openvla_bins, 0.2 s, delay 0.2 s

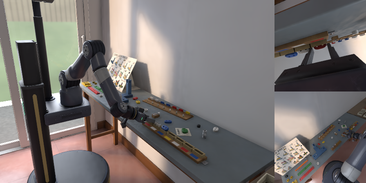R 72 155 1182, 73 29 61, -55 -28 79, 49. Base. Camera 570, 2 -95 -32

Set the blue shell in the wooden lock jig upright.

136 118 116 111 118 153 113 128 128 128
